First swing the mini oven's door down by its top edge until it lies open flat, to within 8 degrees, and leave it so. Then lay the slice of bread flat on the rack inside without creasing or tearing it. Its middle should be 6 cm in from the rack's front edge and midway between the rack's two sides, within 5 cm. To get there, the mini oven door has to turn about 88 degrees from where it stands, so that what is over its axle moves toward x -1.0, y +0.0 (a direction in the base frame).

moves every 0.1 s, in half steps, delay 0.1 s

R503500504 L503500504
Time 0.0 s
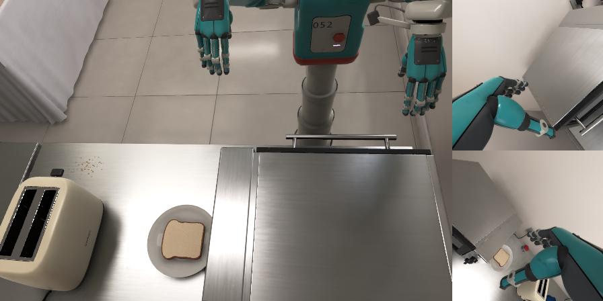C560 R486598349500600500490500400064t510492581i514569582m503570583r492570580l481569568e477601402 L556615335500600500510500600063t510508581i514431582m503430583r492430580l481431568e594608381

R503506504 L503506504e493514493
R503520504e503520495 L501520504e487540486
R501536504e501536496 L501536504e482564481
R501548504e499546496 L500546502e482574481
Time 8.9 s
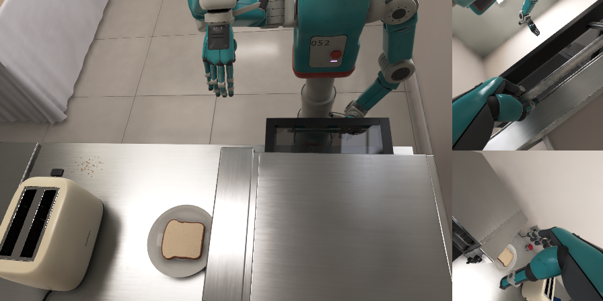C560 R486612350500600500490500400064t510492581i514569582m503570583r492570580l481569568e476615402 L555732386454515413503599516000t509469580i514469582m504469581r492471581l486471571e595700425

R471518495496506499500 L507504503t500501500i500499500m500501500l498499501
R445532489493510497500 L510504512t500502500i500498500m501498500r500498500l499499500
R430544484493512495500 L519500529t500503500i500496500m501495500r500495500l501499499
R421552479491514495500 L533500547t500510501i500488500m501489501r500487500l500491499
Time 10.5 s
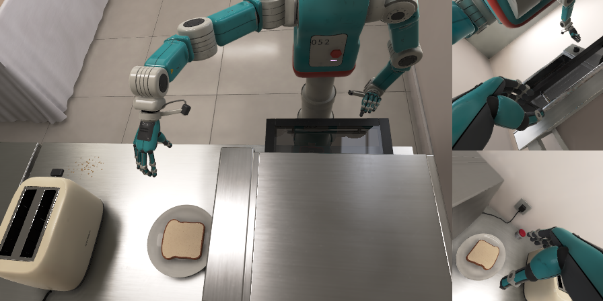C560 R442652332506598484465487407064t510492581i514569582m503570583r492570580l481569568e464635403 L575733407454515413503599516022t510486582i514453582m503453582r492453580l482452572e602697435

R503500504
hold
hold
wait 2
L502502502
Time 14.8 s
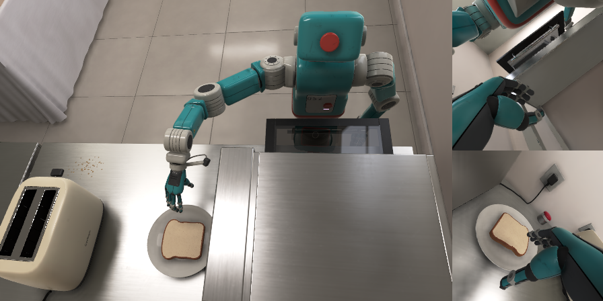C560 R442708330506599484465487407064t510492581i514569582m503570583r492570580l481569568e460694401 L575787407454515412503599516022t510486582i514453582m503453582r492453580l482452572e600751435

R501554480
R502550486498498500500
R503542491e503508493
R501532496e503498495 Le500500498
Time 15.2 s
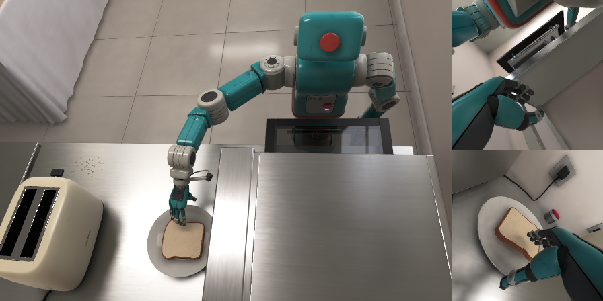C560 R442718326506599484467487407064t510492581i514569582m503570583r492570580l481569568e461697398 L575787407454515413503599516022t510486582i514453582m503453582r492453580l482452572e600751435

R502524500e501500496
Re501502496
R503502504
hold
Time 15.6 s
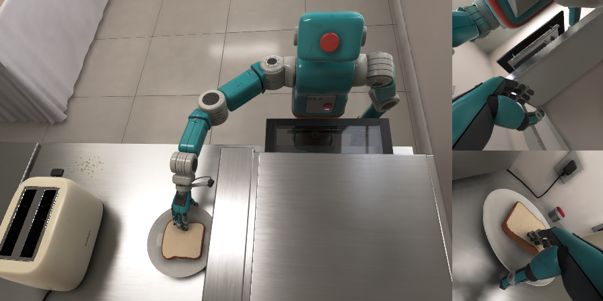C560 R441724325506598483467486407064t510492581i514570582m503570583r492570580l481569568e461697398 L575787407454515413503599516022t510486582i514453582m503453582r492453580l482452572e600751435

hold
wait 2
R505498503
hold
hold
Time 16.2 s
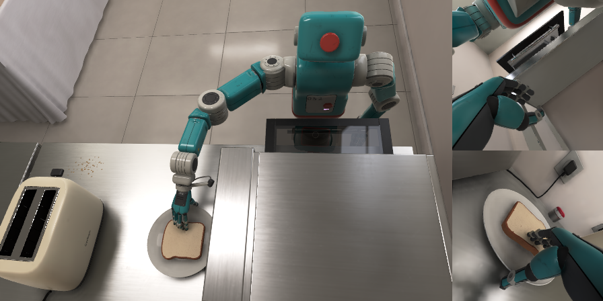C560 R442724325506598483467486407064t510492581i514570582m503570583r492570580l481569568e461697399 L575787407454515413503599516022t510486582i514453582m503453582r492453580l482452572e600751435

hold
Rt500512501i500488501m500488500r500488500l500491504
hold
Rt500512500i500488500m500488500r500488500l500491504
R503498508t500496500i500490500m500488500r500488500l500489501
R506498509i500489500m500488500r500488500l501486501
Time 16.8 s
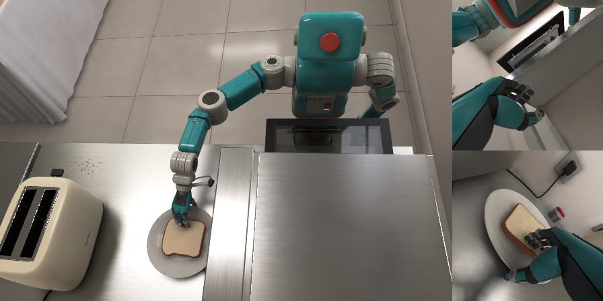C560 R442724325506598483467486407047t510502582i514558583m503559583r492559580l481560572e461697399 L575787407454515413503599516022t510486582i514453582m503453582r492453580l482452572e600751435

R506498509i500488500m500488500r500488500
R506498509498500500500t500506501i500500499m500501500r500497500l500499500
R506500509t501522500i500495499m500499499r500498500l500501500
R504500510498500502500t502536495i500489497m500496498
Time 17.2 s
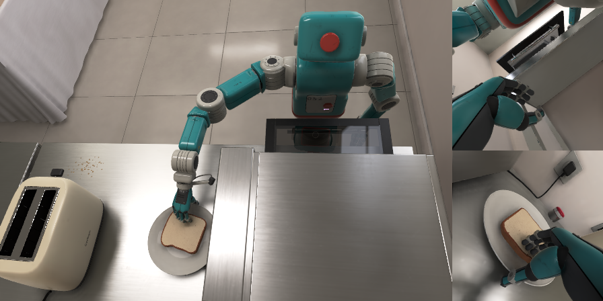C560 R442723327506598482467485407044t510497583i514551583m503550583r492549580l482549573e459697402 L575787407454515413503599516022t510486582i514453582m503453582r492453580l482452572e600751435

R504500510498500502500t503541489i499482495m500491497
R504498510494500501500t503534486i499482494m500488497r500494500l500496500
R506496511490500504500t503528485i499480493m500485497r500488500l500490500
R506496511485500505500l500489500
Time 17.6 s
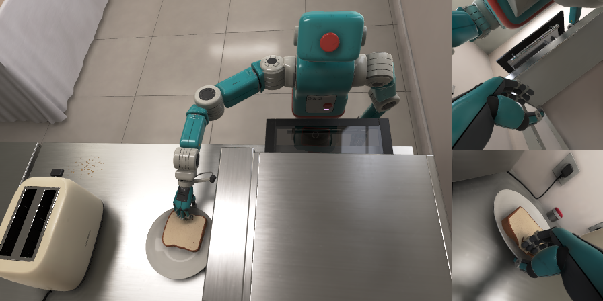C560 R442723328504598480467483407013t511521581i513542581m503546581r492550581l482549572e458698404 L575787407454515413503599516022t510486582i514453582m503453582r492453580l482452572e600751435

R504498511481500505500t503521488i500490497m501488498r500489498l500490499
R504498513477500508500t499494502i499514505m501504502r500500498l500504499
R506498513475500508500t499493502i498517505m501507502l500506499
R506496513471500509500i498519504m500508502r501502498l500508499
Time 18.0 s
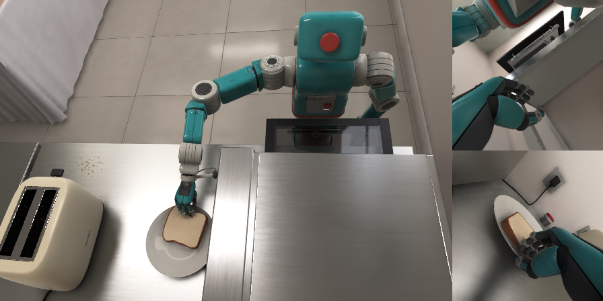C560 R443723330499594466469467411005t511521581i516533579m503540582r491543581l482541572e455699411 L575787407454515413503599516022t510486582i514453582m503453582r492453580l482452572e600751435

R506496511471500509500t499496501i497510501l500503500
R508498509483500507500t499500500i498502500m500501500r501500500
Rt500502499i500496499m500498499r500500501l500499500
Ri501495499l500499500
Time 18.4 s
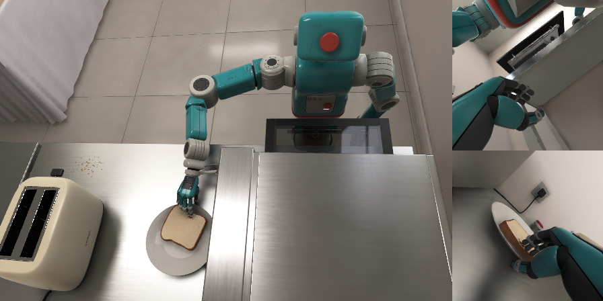C560 R443723331494586450471450418025t509514583i513550584m503547583r492545579l482548572e453701417 L575787407454515413503599516022t510486582i514453582m503453582r492453580l482452572e600751435

hold
R502492502500500498500
R502472502499504496500i500499500
R504452497499506492500
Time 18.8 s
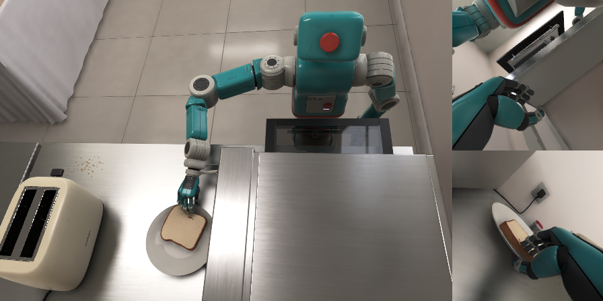C560 R444721331494586450471450418019t510517582i514546583m503545582r492545580l482547572e453701417 L575787407454515413503599516022t510486582i514453582m503453582r492453580l482452572e600751435

R502446477498510488500
R497454460500512486500
R494470452500512488500
R495484458500510490500
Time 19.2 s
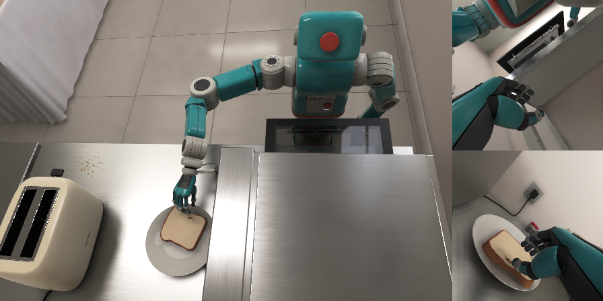C560 R443712325498586450460453421019t510517582i514545583m503545582r492545580l482547572e456698409 L575787407454515413503599516022t510486582i514453582m503453582r492453580l482452572e600751435

R498492476499506494500
hold
hold
R503498504
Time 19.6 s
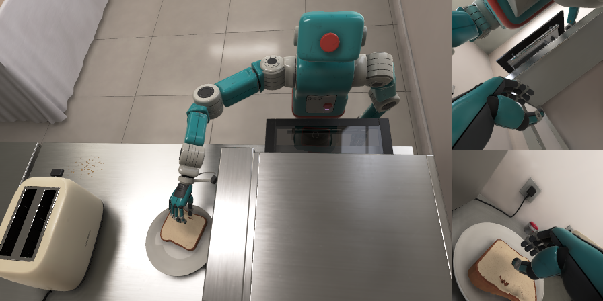C560 R442711320499586449456454423019t510517582i514545583m503545582r492545580l482547572e457697405 L575787407454515413503599516022t510486582i514453582m503453582r492453580l482452572e600751435

Rt505503500i500505500m500505500r500505500l500505500
Rt514514498i500512500m500511501r500513500l502505500
Rm500512501r500514501l502509499
Rt512511497m500510500r500513500l501507499
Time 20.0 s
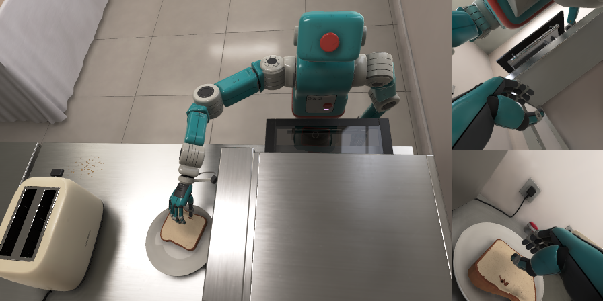C560 R442711320499586449456454423019t521526581i514554583m503554583r492556581l483552572e457697405 L575787407454515413503599516022t510486582i514453582m503453582r492453580l482452572e600751435

Rt509505497l500506499
Rt508502498r500504499l499504500
Rt508501498
Rt507501498l499503500
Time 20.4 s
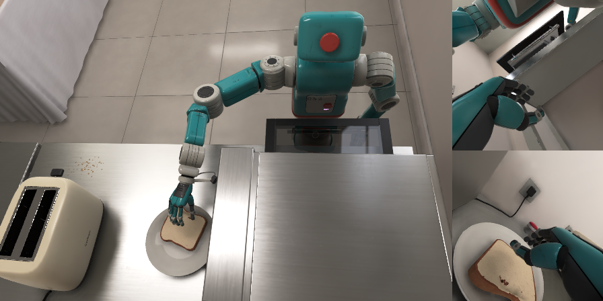C560 R442711320499586449456454423018t530531578i514557583m503559583r492563580l483559571e457697405 L575787407454515413503599516022t510486582i514453582m503453582r492453580l482452572e600751435

Rt507501497l499504499
Rt507501497l499504499
Rt507501497l499504498
Rt506501497
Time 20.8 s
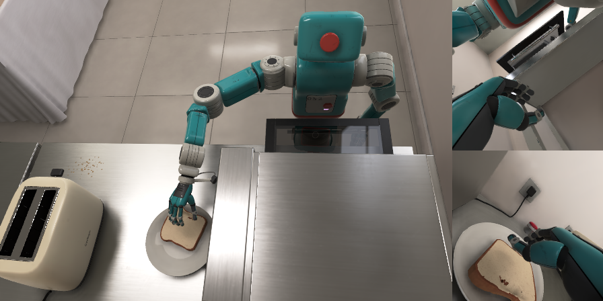C560 R442711320499586449456454423017t538532575i514557583m503559583r492563580l482563570e457697405 L575787407454515413503599516022t510486582i514453582m503453582r492453580l482452572e600751435

Rt506501497l500502499
R502500500t506501496
R495506485498504500500t506501496
R490514465498508500500t508502494
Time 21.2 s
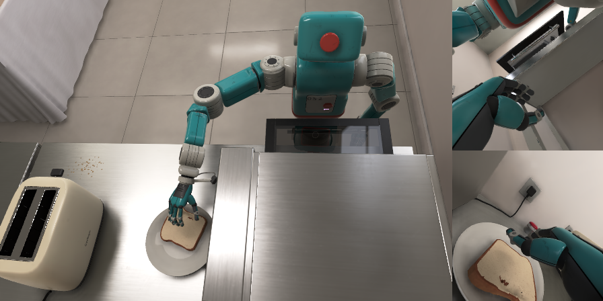C560 R442711320499586449456454423015t546533571i514557583m503559583r492563580l482566569e457698405 L575787407454515413503599516022t510486582i514453582m503453582r492453580l482452572e600751435

R488524455496510503500t509503492
R486532456496510503500t509504490
R488538468496510501500t508505490
R494540477496508501500t507505489
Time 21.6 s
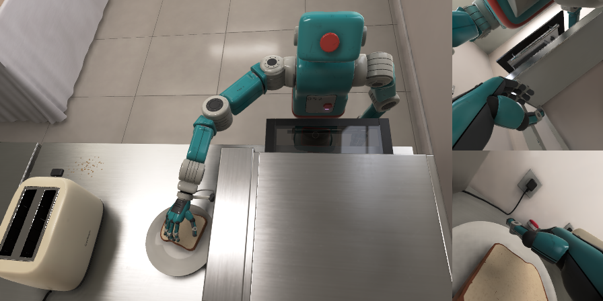C560 R438718310494585447450452428011t557537560i514557583m503559583r492563580l481566569e466700392 L575787407454515413503599516022t510486582i514453582m503453582r492453580l482452572e600751435

R498538488496508503500t505504491
R499534496498508502500t503503494
R502526500498506500500
R502518502
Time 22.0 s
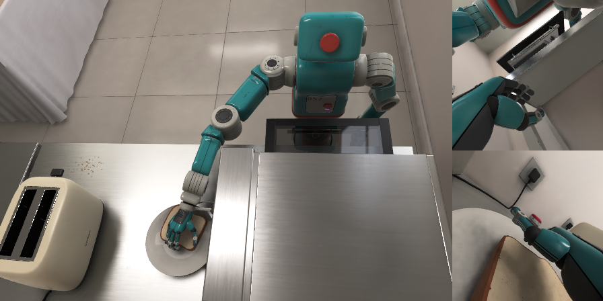C560 R437725307491584446447450431007t562541552i514557583m503559583r492563580l481566569e470703388 L575787407454515413503599516022t510486582i514453582m503453582r492453580l482452572e600751435

R503510504
hold
hold
hold
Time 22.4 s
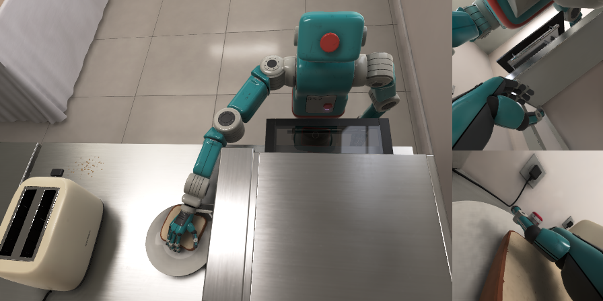C560 R437727307491584446447450432007t563542551i514557583m503559583r492563580l481566569e472705387 L575787407454515413503599516022t510486582i514453582m503453582r492453580l482452572e600751435

hold
R506490513498500502500e475486521
R511494529e449480545
R516506556502500498500e435482570
R521506574
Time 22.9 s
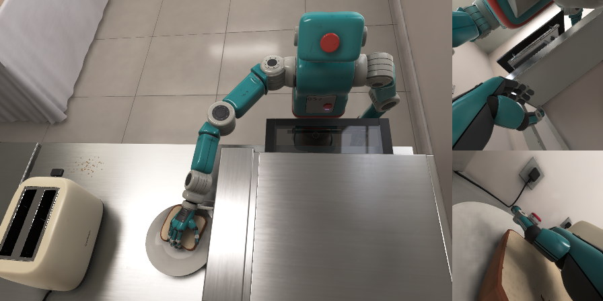C560 R438727310490583446447449432007t563542551i514557583m503560583r492563580l481566569e467702392 L575787407454515413503599516022t510486582i514453582m503453582r492453580l482452572e600751435

R525500573
R520498545498500500500
R511498516
hold
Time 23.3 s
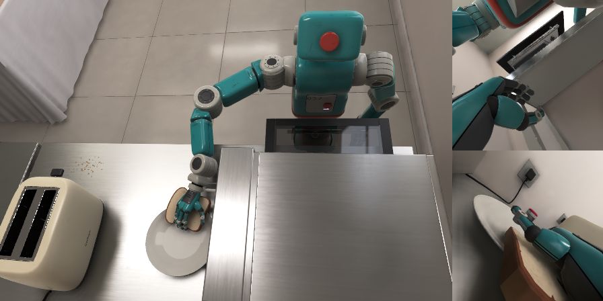C560 R441727322490583446447449432007t563542551i514557583m503560583r492563580l481566569e456701407 L575787407454515413503599516022t510486582i514453582m503453582r492453580l482452572e600751435

hold
hold
hold
hold
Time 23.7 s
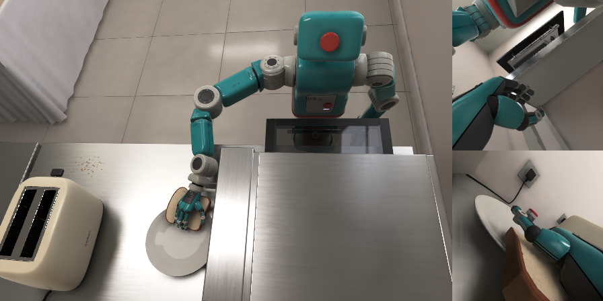C560 R442727322491583446447450432007t563542551i514557583m503560583r492563580l481566569e456702407 L575787407454515413503599516022t510486582i514453582m503453582r492453580l482452572e600751435

R504496501
hold
hold
hold
R500470498t495488512i500502500r500497500l500496502
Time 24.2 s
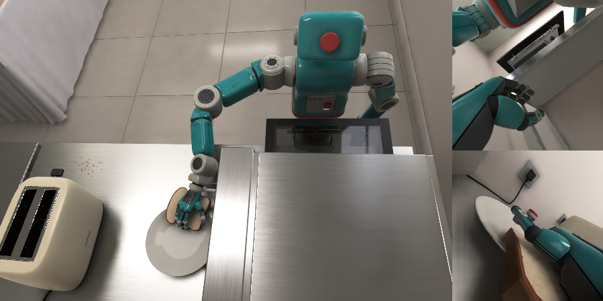C560 R442727322491583446447450432007t563542551i514557583m503560583r492563580l481566569e456701407 L575787407454515413503599516022t510486582i514453582m503453582r492453580l482452572e600751435

R497444494499504496500t483476524
R501442506490520477500t466468528i500502500r500497500l501496502
R506456521481540459500t452470520
R505464530477550447500t460481509
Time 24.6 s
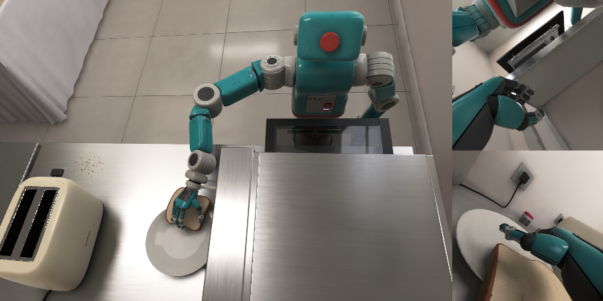C560 R441719321493583444439452437028t549521573i514559583m503560583r492561580l481562571e456699407 L575787407454515413503599516022t510486582i514453582m503453582r492453580l482452572e600751435

R505470530476552445500t479490502
R507474529476552445500t492497500
R509478529476552445500
R509480529476552445500l500499501
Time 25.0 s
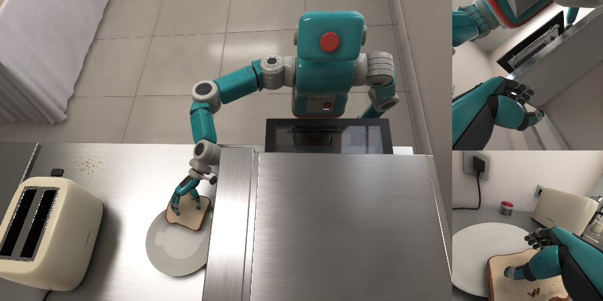C560 R443712328501571430405479477047t511502582i514559583m503560583r492560580l482561571e455698409 L575787407454515413503599516022t510486582i514453582m503453582r492453580l482452572e600751435

R507484531476552445500
R507488531476552445500l500499500
R509490529476552445500l500501500e504492497
R509494527476552445500l500501500e504490499
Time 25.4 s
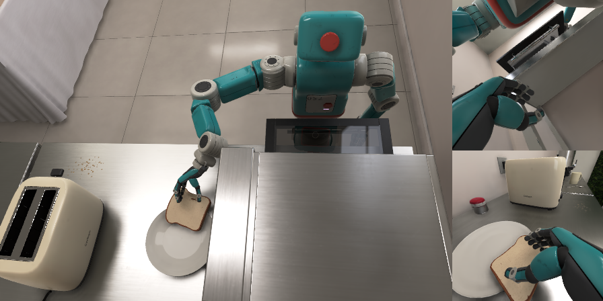C560 R444709333499560420402514511047t510502582i514559583m503560583r492560580l482560572e455698410 L575787407454515413503599516022t510486582i514453582m503453582r492453580l482452572e600751435

R509496529474552446500
R509502529476552445500
R509504529476552445500
R509508527476552445500
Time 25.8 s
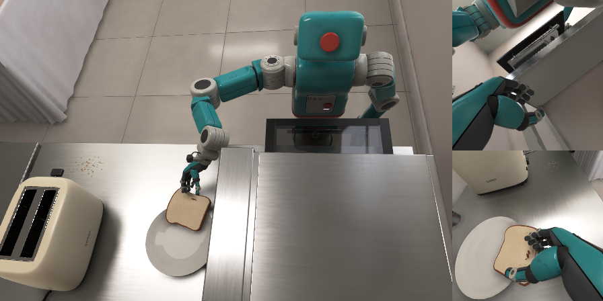C560 R445708338489547413425554539047t510502582i514559583m503560583r492560580l482561571e455696410 L575787407454515413503599516022t510486582i514453582m503453582r492453580l482452572e600751435

R511510527476552445500
R511514527476552445500
R509516527476552445500
R508518525477550449500
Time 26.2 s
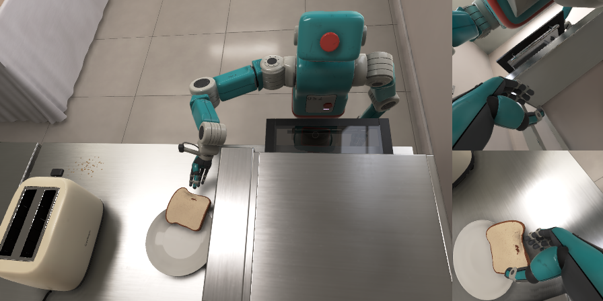C560 R446710343472540412471583547047t510502582i514559583m503560583r492560580l482561571e454697412 L575787407454515413503599516022t510486582i514453582m503453582r492453580l482452572e600751435

R508518523480544455500
R507510515489526471500
hold
hold
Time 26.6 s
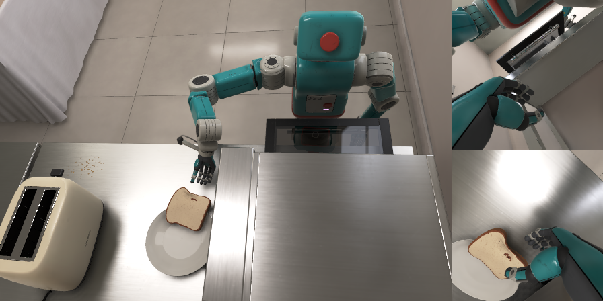C560 R447714348459539417512592538047t510502582i514559583m503560583r492560580l482561571e453699416 L575787407454515413503599516022t510486582i514453582m503453582r492453580l482452572e600751435

hold
R494514501
R487528498
R483526485
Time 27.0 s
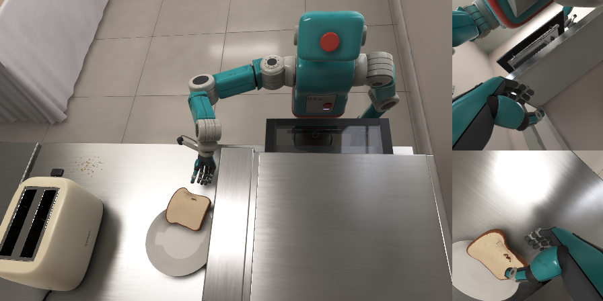C560 R447715348459539418512592538047t510502582i514559583m503560583r492560580l482561571e453699417 L575787407454515413503599516022t510486582i514453582m503453582r492453580l482452572e600751435

R480516469
R481506459
R483502460
R488498466
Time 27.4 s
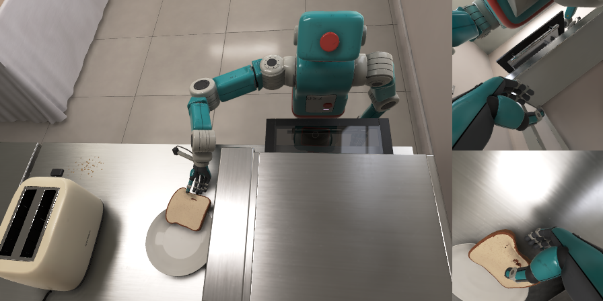C560 R442719342459539418512592538047t510502582i514559583m503559583r492560580l482561571e454700412 L575787407454515413503599516022t510486582i514453582m503453582r492453580l482452572e600751435

R491498473
R496498487m500502500
hold
Rm499502500
